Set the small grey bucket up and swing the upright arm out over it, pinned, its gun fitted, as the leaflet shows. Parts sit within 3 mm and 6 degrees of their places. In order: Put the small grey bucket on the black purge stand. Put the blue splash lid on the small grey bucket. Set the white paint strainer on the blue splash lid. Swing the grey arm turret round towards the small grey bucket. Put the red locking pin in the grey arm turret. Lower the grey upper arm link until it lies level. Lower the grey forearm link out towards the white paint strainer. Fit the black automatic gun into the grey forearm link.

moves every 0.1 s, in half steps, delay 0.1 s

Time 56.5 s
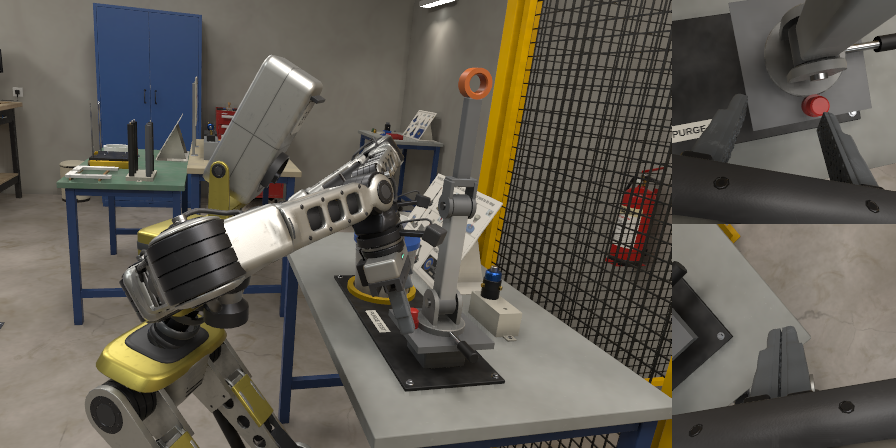C516 R537592421537592491476500403000e469552372 L546597486545589495487501401061e532545561

L576488582503468486500e485524548
L584490574503468486500e492522535
L592492565503468486500e497520522
L597496562503468484500e502516511
L599500561505468485500e507516504
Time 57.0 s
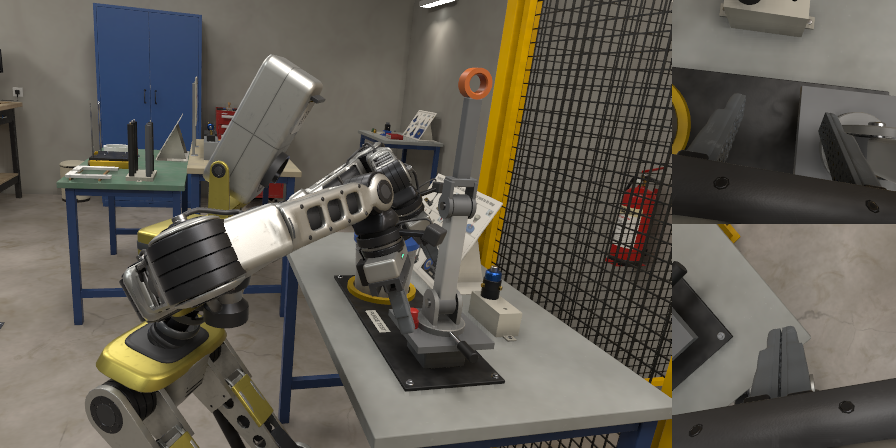C516 R536592421537592491476500403000e469552372 L563594507554584511515503401064e529551574

L598502558503468484500
L594508556503468486500
L590512555503470486500
L576510547503476486500e509500486
L552508534502484490500e505494489
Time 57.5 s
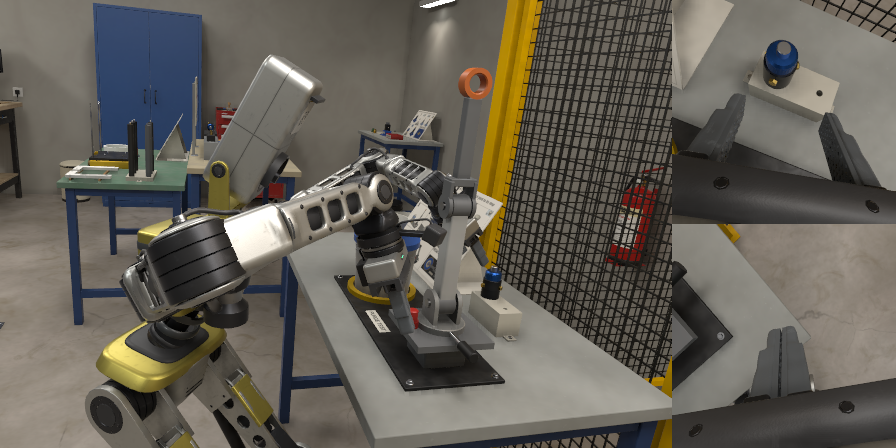C516 R536592421537592491476500403000e469552372 L591595524558575531546501411064e531555574

L531504519501490494500e502494490
hold
hold
hold
hold
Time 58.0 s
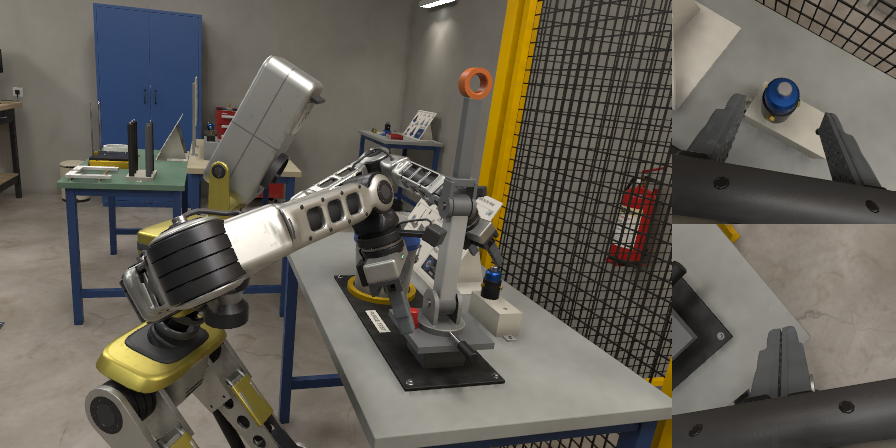C516 R536592421537592491476500403000e469552372 L598596529558573537554500416064e532554572

L507510504
L512520509
L521534515
L529542519
L531542519
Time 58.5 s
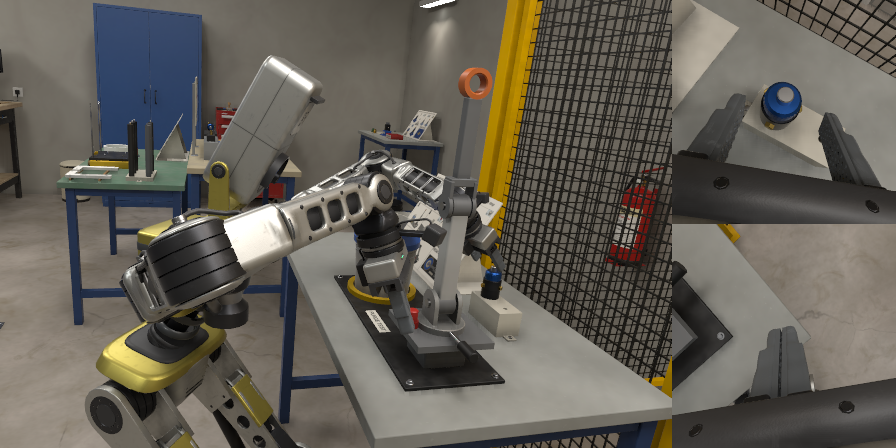C516 R536592421537592491476500403000e469552372 L602601531558572537554500416064e532555572

L527538516
L518526512
L510516508
L505508503
hold
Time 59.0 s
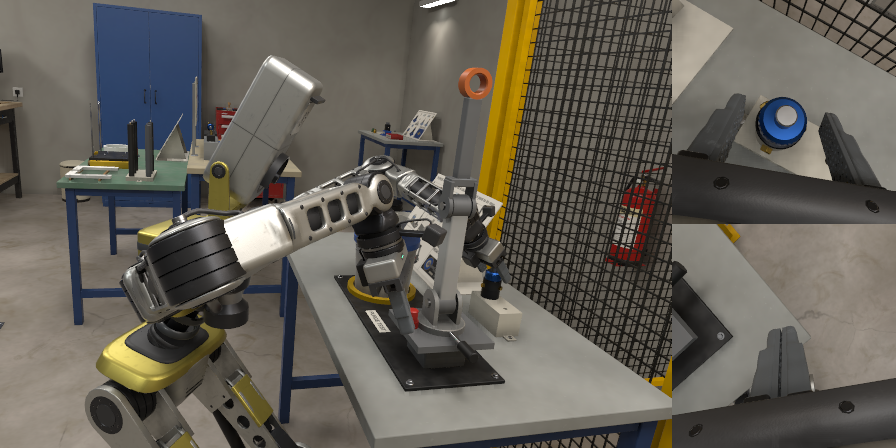C516 R536592421537592491476500403000e469552372 L607609535558572537554500416064e534559573

L500500500
L500498500500500500460
L500500500500500500460
L500500500500500500460
L500500498500500500463
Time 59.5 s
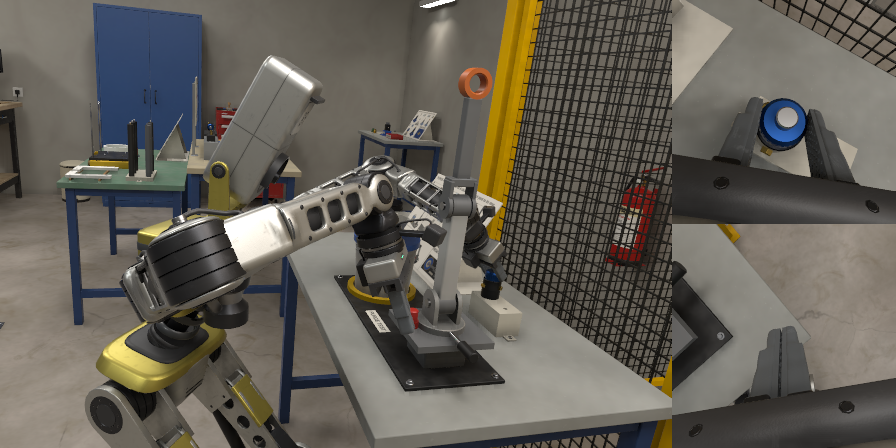C516 R536592421537592491476500403000e469552372 L607609535558572537554500416037e534559573

hold
L500492500
L500480500
L500460500
L498444498
L498436498
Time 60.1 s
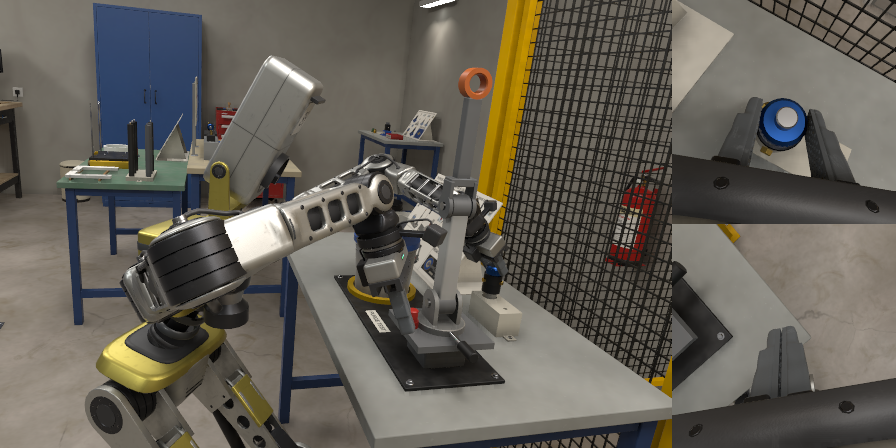C516 R537592421537592491476500403000e469552372 L607604535558573537554500416037e533558573

L498440500
L500454500
L500470500
L500484500
hold
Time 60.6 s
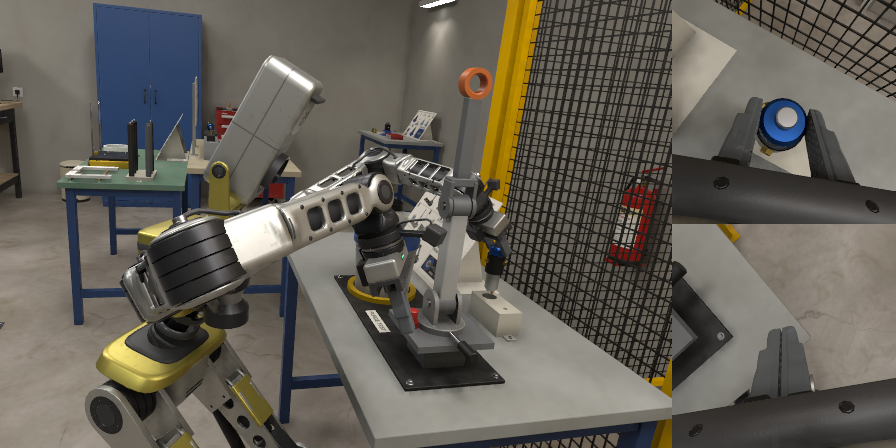C516 R537592421537592491476500403000e469552372 L607593535558573537554500416037e531553572

hold
hold
L499488506
L499474516
L497454534
R500498502 L495440550
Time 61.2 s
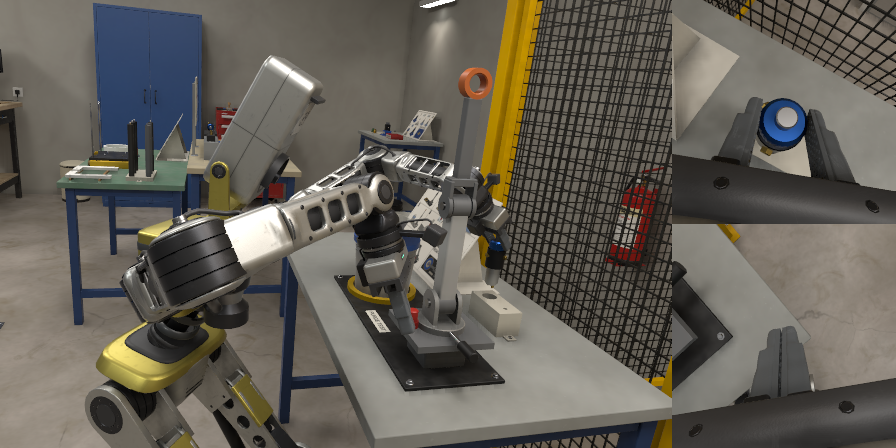C516 R537592421537592491476500403000e469552372 L607589537558573537554500416037e530553573

R506490511499498496500 L490434563
R512478527498494489500 L484432572
R522460550500488482500e511476523 L481436578
R528448570499482475500e517468533 L478440579
R535442583498480471500 L476444583
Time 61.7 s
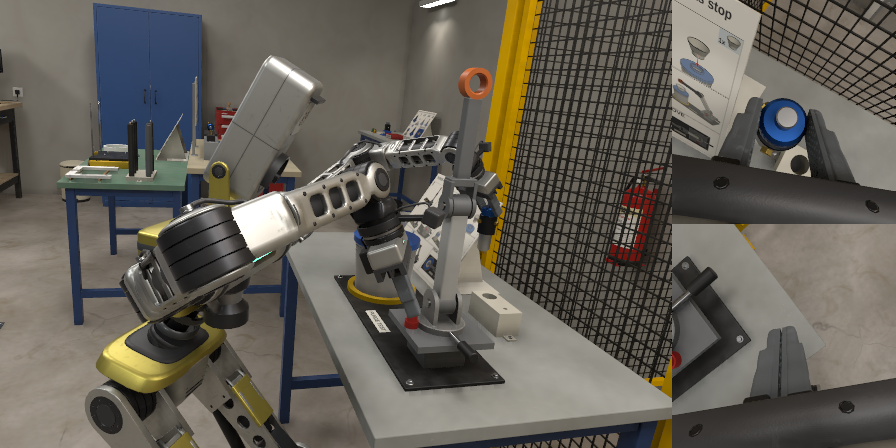C516 R540586428547588493482502402000e471549375 L604572555558573537553500415037e522552582

R537440590499480469500 L473446584
R539442595499480469500 L473450584
R542446595499478469500 L473452584
R546452590499478469500 L478456581
R544458581498482471500e525482546 L482460574
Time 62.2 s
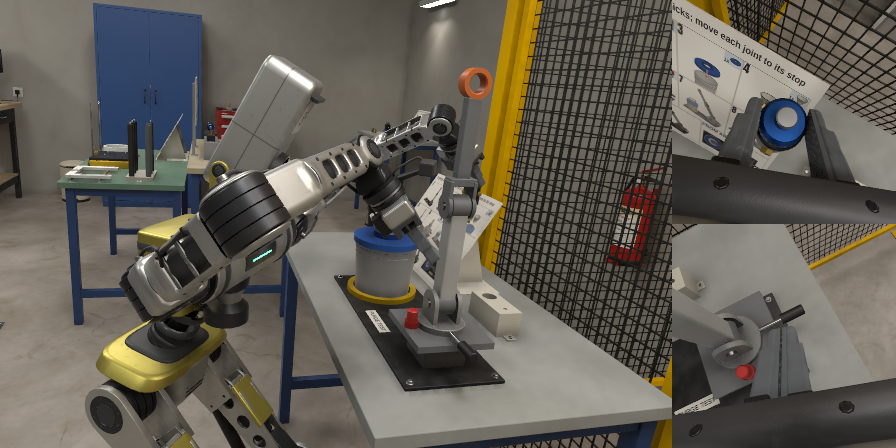C516 R551571453569572502502502400000e479542387 L597559578558573537553500415037e514556591

R536470561499486477500e518486537 L486470554
R524482540499490485500e513494523 L490480537
R513492517 L496490518
R505498505501498496500
hold
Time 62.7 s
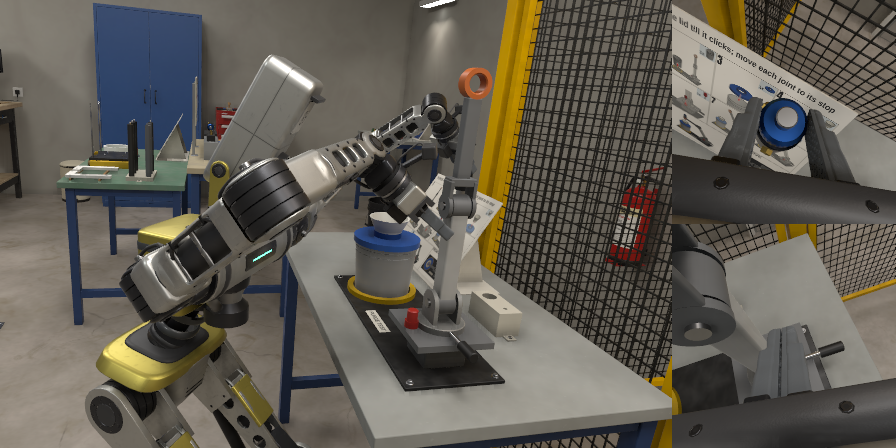C516 R558566465578562509511499401000e483539396 L595554589558573537554500416037e511558594

hold
R498500500
hold
R504504501
R511510505
R522520513502500502500
